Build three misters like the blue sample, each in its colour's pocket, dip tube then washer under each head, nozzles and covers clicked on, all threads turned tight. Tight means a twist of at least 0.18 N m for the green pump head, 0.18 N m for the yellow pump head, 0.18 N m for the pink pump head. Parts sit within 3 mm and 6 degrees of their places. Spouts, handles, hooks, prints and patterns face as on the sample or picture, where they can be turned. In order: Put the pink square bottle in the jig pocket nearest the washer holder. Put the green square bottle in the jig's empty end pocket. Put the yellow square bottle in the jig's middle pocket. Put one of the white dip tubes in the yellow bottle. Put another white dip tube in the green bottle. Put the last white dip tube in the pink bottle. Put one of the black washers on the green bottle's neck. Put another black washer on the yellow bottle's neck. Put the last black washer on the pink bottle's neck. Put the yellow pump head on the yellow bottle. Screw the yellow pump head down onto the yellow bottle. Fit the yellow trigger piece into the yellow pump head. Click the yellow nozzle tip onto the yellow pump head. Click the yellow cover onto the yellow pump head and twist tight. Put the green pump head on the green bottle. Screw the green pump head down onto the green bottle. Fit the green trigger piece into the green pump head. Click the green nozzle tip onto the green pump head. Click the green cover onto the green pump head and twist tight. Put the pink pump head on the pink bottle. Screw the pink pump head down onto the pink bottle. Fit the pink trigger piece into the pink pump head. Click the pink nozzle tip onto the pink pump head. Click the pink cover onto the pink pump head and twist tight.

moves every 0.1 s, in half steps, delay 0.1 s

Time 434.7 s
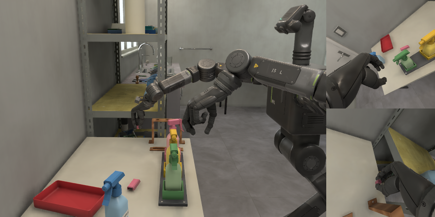C515 R467616593500600500423500564007t515534624i524556626m506556625r490543556l478542551e557543605 L528567442500600500600500497027t515474625i524432626m506432625r490459566l479461559e609531388

R516480491494502504500 L499502524500504500500t500497500i500504500m500502500
R533462481486506512500 L492508548500510500500t500494500i500507500m500505500
R555444466475510523500 L483514581500518500500i499507500m500505500
R572438453465516531500 L476518599500524500500t500495500i499507500m500505500
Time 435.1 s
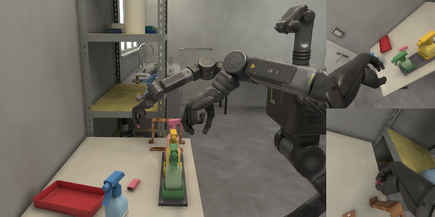C515 R471611590494600495425499566007t515534624i524556626m506556625r490543556l478542551e562537613 L526569448500600500600500493019t515470625i524437626m506435625r490459566l479461559e604528390

R588440445457520540500 L472518613500532500500t500495500i500507500m500505500e424460545
R598452440454522546500 L472520615500538502500t500495500i500507500m500505500e424464551
R610466438450522556500 L472520617500542502500t500495500i500507499m500505500e422470557
R618476438448524562500e553572572 L470522619502546500500t500495500m500505500e420482561
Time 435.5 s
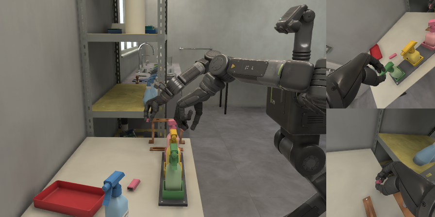C515 R487600578464589470434499575007t515534624i524556626m506556625r490543556l478542551e573534630 L520573470500600499595500470005t515464625i524446626m506442625r490459566l479461559e588521400

R610482444452522560500e540604553 L474518607502542500500t500495500m500505500e428490559
R587488461464520549500e525606529 L479516585502534500500t500495500m500505500e444498548
R569492468471516541500e516596509 L484510569502528502500t500495498i499502499m500502499e457500542
R565496468475514537500e516610499 L484510561502526502500t501487495i498507498m500505497r500500498l500499499
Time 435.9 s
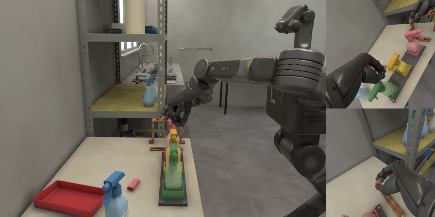C515 R504596569433561457445499584007t515534624i524555626m506556625r490543556l478542551e579549637 L516577488501600499585499448000t515459625i524449625m506447626r490459566l479461559e578519409

R569498466477512537500e528640489 L484512563500528502500t502480491i497510496m499508495r500500497l501500497
R575500463479514539500e535658475 L483514571500530500500t501490496i499506498m499504498r500500497l501499497
R581502463479516541500e543658458 L483514579500532500500t501498499i500502499m500501500r500500497
R581502459479516541500e540642443 L479518589502534500500m501500500r500500497l500500498
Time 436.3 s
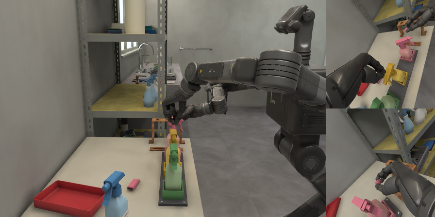C515 R518594561415531457454500589007t515534624i524555626m506556625r490543556l478542551e585581633 L512580503500600499572499430000t514456623i524450625m506448624r490459563l479460556e567521421

R580502449481516541500e539630429 L474522605502538500500r500500497l500500498
R558502448485512533500e535608427 L470530613500538500500t501496499r500499498l500499499
R522504457491508522500e528578439 L470534613500536500500
R497504472496506512500e517546459 L477538597500528500500
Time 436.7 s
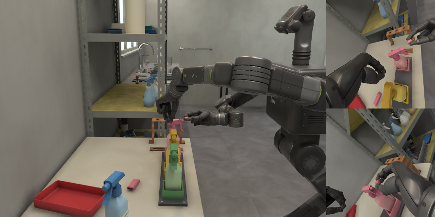C515 R531593552407505463463501593007t515534624i524555626m506556625r490543556l478542551e592602620 L506585524501600499552499414000t515457624i524450625m507448625r490459560l479460554e555528439

R493500486498502506500e505518480 L485536571502520502500
L491526538502510502500r500500501
R504500498 L499514514502504502500
hold
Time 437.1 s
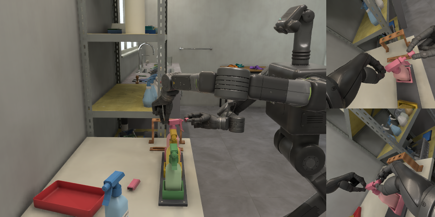C515 R530593550407501464464501593007t515534624i524555626m506556625r490543556l478542551e593604618 L503592537501600500541499409000t515457624i524450625m507447625r490459560l479459554e551534449

L502498498
hold
hold
Li500502500m499501500
R502498498 L502498496
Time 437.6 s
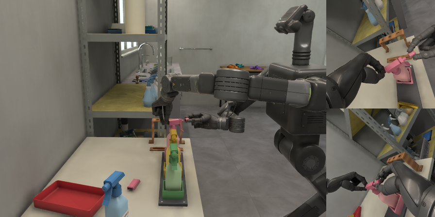C515 R530593550407501464464501593007t515534624i524555626m506556625r490543556l478542551e593604618 L503592537501600500541500409000t515457624i524449625m507447625r490459561l479459555e551534449

Li499503499
hold
R502500498 Li499502499
hold
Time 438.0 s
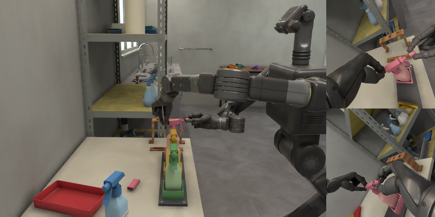C515 R530593550407501464464500593007t515534624i524555626m506556625r490543556l478542551e593604618 L503592537501600500541500409000t515457624i524450626m506448625r490459561l479459555e551534448

hold
R500498498t501523491i497486494m499490495
R496498498t502525490i496485494m499489495
R492498496t502526490e504504496 L504498500
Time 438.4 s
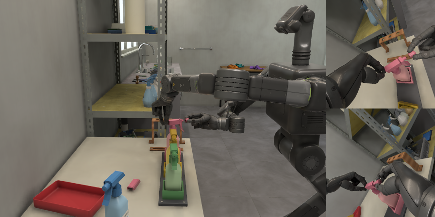C515 R530594550407501464464500593006t514534624i524554626m505556625r490543556l478542551e593604618 L503592537501600500541500409000t515457624i524450626m506448625r490459561l479459555e551534448

R490498496e506508496
R492498494t503525490i497484493m500489494e506508494 L506498500
R492498494e504508494
R490496494e504508494 L506496500500498502500
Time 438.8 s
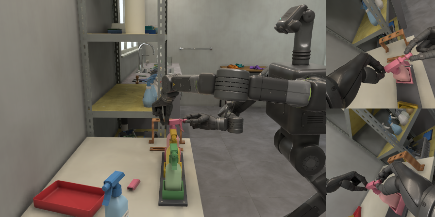C515 R527594549407501464464500593006t514535624i522556626m505556625r490543556l478542551e594606616 L503592537501600500541500409000t515457624i524450625m506448625r490459561l479459555e551534448

R490498494e502508494
R488498492e502508492 L508498504
R486498493e500508490 L510498506
R484498491e500506490 L512500506
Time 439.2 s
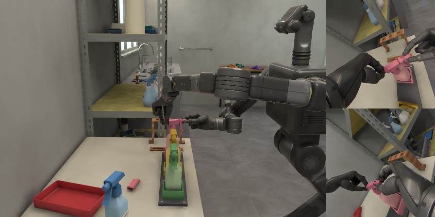C515 R526594548407501464464501593006t514535624i522555626m505556625r490543556l478542551e595608615 L503592537499600500542500409000t514457624i523450625m506448625r490459561l479459555e551534448

R484498491e500506488 L516502507
R502498500e500498502 L502498500500500500500t501497499m500501499
Rt504526489i499485493 L502500502500502498500i501501500
hold
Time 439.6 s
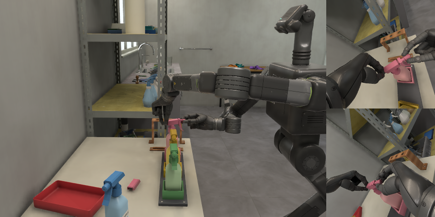C515 R526593548407501464464501593006t514535624i522555626m505556625r490543556l478542551e595608615 L502592537499600500543500410000t514457624i524450625m506448625r490459561l479459555e551533448

R500498498
hold
hold
R506496500 L504500500500502500500
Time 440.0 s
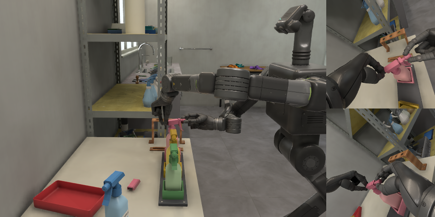C515 R526594548407501464464500593004t513535624i526553625m505556625r490543556l478542551e595608615 L502592537500600500542500409000t514457624i524450626m506448625r490459561l479459555e551534448

R512496502502502498500e514512495 Li499501499
R514494501504504492500e516518487
R514494501506508488500t506525490i494487495m500487494e513520480
R510494500506508490500e507518478 L502496498
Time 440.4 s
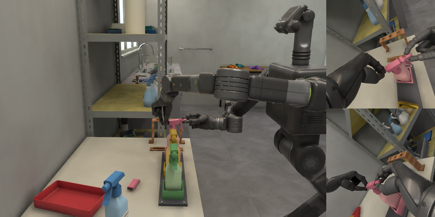C515 R527593549406505465465500594005t513535624i526554625m505556625r490543556l478542551e597610613 L503592537500600500541500409000t514457624i524450625m506448625r490459561l479459555e551534448

R506496498504506492500e507516480 Lt501496499
Ri497483493m501490495
Rt501525489i498481492
Lt501497499
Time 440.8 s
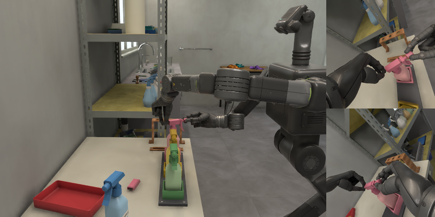C515 R528593548406510469469500595005t518535624i523557627m505554624r490543556l478542551e598612610 L502592537500600500541500409000t514457624i524449625m506447625r490459561l479459555e551534448

Rt499525489
hold
R502498498500502502500 L506498500
R502500498500506502500e509512484 L510498502
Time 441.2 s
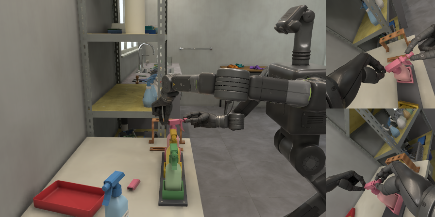C515 R528593549405510469469500595004t514536624i527553625m505556625r490543556l478542551e598613610 L503592537500600500541500409000t514457624i524449625m506447625r490459561l479459555e551534448

R502502498498506502500t505525490i494489495e511516482 L512498502
R502500498498504502500e508510488
Rt506519493i494489496m500490495
Rt504514495i495489496m501492496
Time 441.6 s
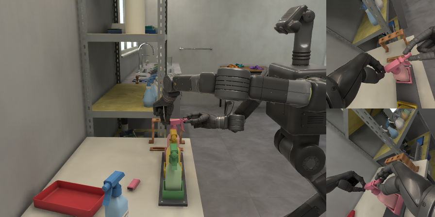C515 R528593548404508472472500596002t513539623i527556626m505556625r490543556l478542551e600615607 L504592537500600500541500409000t514457624i524449625m506447625r490459561l479459555e551534448

hold
hold
R502498500
hold
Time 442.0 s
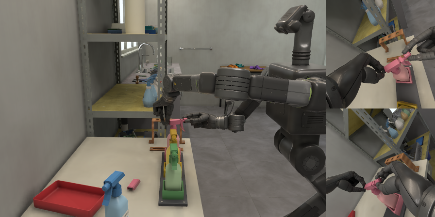C515 R528593548404508472472500596003t515538623i527558627m506555625r490543556l478542551e600615607 L504592537500600500541500409000t514457624i524449625m506447625r490459561l479459555e551534448

L504498500
hold
hold
hold
